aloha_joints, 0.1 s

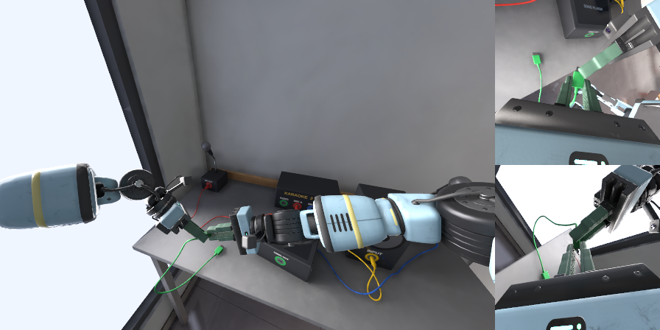R joints 118 24 -115 98 -139 -9 -26, 509 96 977, 14 94 -31, 35 25 91, 11. L joints 126 47 -110 101 -52 51 -14, 503 127 976, -3 -63 -78, -78 -47 41, 20. Torso joints 427. Base. Camera 194 0 1364, 88 0 -48, 0 -100 0
[2.205, 0.820, -1.921, 1.766, -0.908, 0.888, -0.250, 0.18, 2.057, 0.413, -2.014, 1.719, -2.425, -0.158, -0.458, 0.10, 0.427, 0.000, 0.000, 0.000]

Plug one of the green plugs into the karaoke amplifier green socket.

[2.205, 0.820, -1.922, 1.766, -0.908, 0.888, -0.250, 0.00, 2.058, 0.413, -2.014, 1.719, -2.425, -0.159, -0.458, 0.25, 0.427, 0.000, 0.000, 0.000]
